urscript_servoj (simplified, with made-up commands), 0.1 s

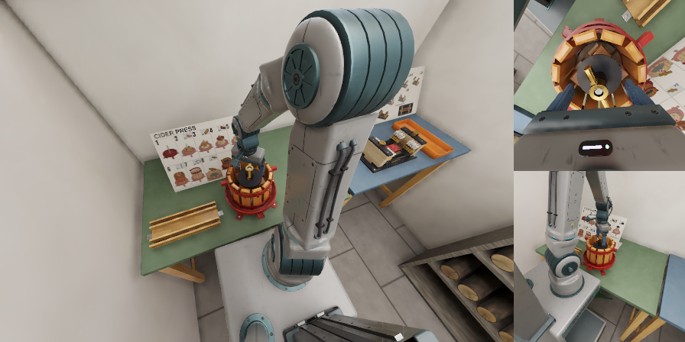R joints 20 8 25 133 -6 40 -132, 401 23 214, 1 -1 -100, 62 79 0, 95. Torso joints 560. Base. Camera -6 127 763, 57 -19 -80, -32 -95 0
servoj([0.3459, 0.1421, 0.4443, 2.3169, -0.1106, 0.6909, -2.2989])
rq_move(34)
set_torso([0.560])
set_base([0.000, 0.000, 0.0000])

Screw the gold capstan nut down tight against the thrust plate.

servoj([0.3418, 0.1431, 0.4414, 2.3156, -0.1138, 0.6917, -2.2773])
set_base([0.000, 0.000, 0.0001])
